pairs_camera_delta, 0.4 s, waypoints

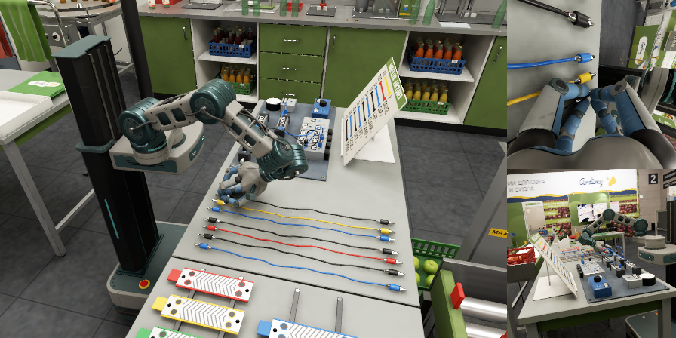R -95 72 1113, -80 37 48, -25 -92 29, 10, tips 0 -18 156, 9 0 153, 0 10 153, -18 0 156. Base. Camera 1584, -1 -81 -59

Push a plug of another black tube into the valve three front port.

position x=-1 y=-15 z=-10 rotation rx=+0.2 ry=+0.2 rz=+0.1 grip=-10 thumb thumb_x=+0 thumb_y=+8 thumb_z=-3 index index_x=-5 index_y=+0 index_z=-3 middle middle_x=+0 middle_y=-6 middle_z=-3 ring ring_x=+14 ring_y=+0 ring_z=-7 | base forward=+0 left=+0 turn_left=+0.0
